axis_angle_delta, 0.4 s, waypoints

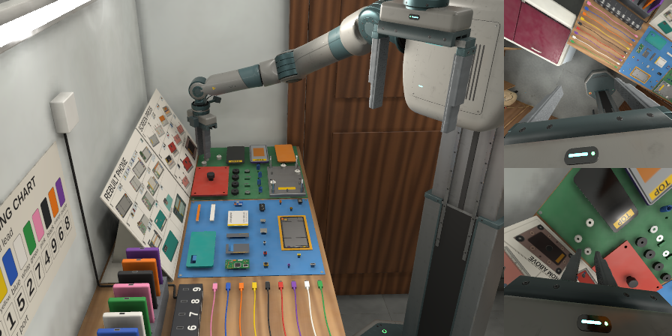R 283 -855 50, 0 0 -100, -4 100 0, 32. L 500 152 562, 0 0 -100, 0 -100 0, 128. Base. Camera 1152 577 843, -54 -70 -46, -79 62 -2

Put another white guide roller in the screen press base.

right position: 0.2 0.0 -3.3; rotation: -0.83 0.55 -0.10 0.1
left position: 0.0 0.0 0.0
base: 0.0 0.0 0.0
